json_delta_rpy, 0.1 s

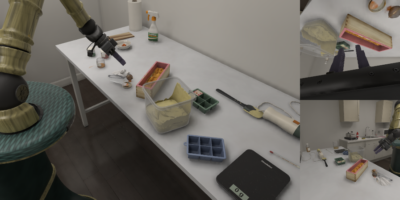R 284 474 187, 67 -3 -74, -30 90 -31, 28. Camera 521 -448 709, -9 77 -63, 99 11 0

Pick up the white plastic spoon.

{"arm": {"position": {"x": -11.5, "y": 7.0, "z": -7.6}, "rotation": {"roll": 4.4, "pitch": 1.9, "yaw": -5.6}, "grip": 0.23}}
